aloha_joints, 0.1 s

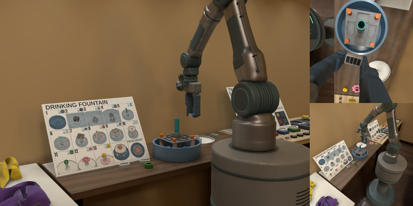R joints 17 16 121 0 42 91, 446 -131 185, 0 0 -100, 95 -31 0, 41. Torso joints 180. Base. Camera -619 1073 470, 73 -67 -14, -68 -74 -1
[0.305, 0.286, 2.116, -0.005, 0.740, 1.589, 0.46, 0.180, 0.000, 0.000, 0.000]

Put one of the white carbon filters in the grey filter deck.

[0.185, 0.255, 2.094, 0.004, 0.801, 1.641, 0.43, 0.180, 0.000, 0.000, 0.000]
